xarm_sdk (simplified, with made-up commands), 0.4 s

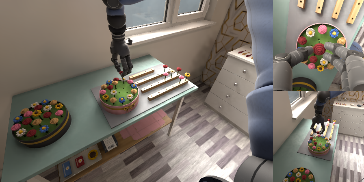R 733 -128 194, 1 0 -100, -89 -45 -1, 26, tips 0 -25 176, 15 24 178, -15 23 178. Base. Camera 136 -30 596, 70 -22 -68, -30 -96 0
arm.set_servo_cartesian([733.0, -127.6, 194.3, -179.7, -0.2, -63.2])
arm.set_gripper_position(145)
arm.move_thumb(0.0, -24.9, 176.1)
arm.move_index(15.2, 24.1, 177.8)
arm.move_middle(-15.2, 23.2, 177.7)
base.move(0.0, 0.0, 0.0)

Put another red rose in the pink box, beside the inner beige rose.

arm.set_servo_cartesian([733.6, -125.2, 155.9, -179.7, -0.1, -63.2])
arm.set_gripper_position(61)
arm.move_thumb(0.0, -13.8, 172.2)
arm.move_index(15.2, 15.1, 174.9)
arm.move_middle(-15.2, 14.1, 174.7)
